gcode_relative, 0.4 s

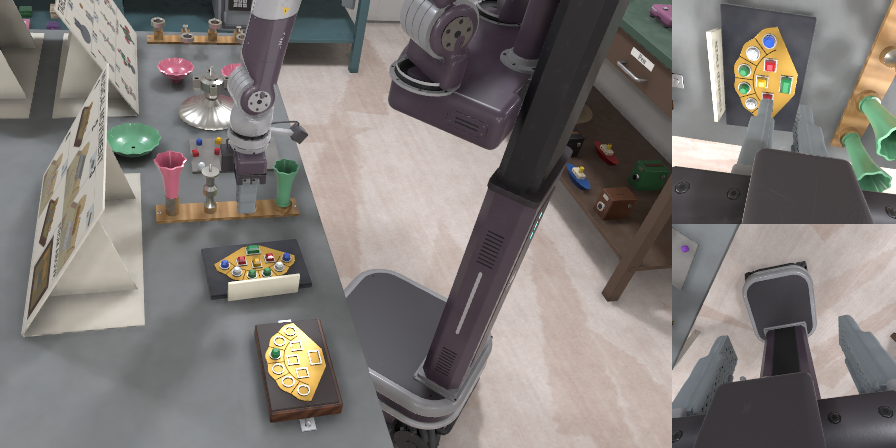R 343 -68 334, 0 0 -100, 0 -100 0, 94. L 231 476 148, 0 1 -100, 71 -70 -1, 21. Base. Camera -296 1208 906, 32 -68 -66, -84 -52 13

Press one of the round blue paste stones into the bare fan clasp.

T2 G91 G1 X72.4 Y-58.2 Z14.3
